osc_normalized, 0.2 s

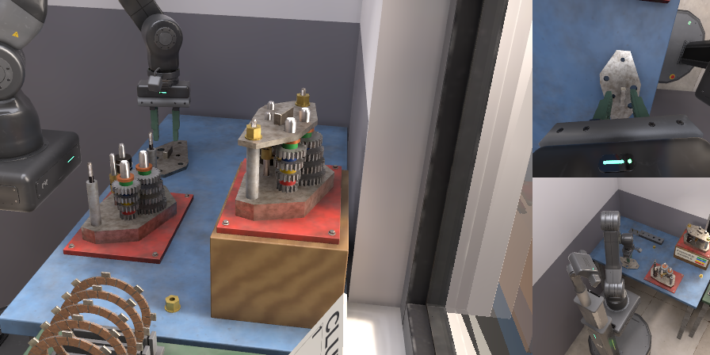R 389 91 71, 0 -1 -100, -99 -17 1, 32. Base. Camera 748 -1104 566, -10 90 -44, 99 12 3

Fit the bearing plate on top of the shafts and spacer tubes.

[-0.017, 0.115, -0.114, -0.004, -0.004, -0.184, 0.41, 0.000, 0.000, 0.000]
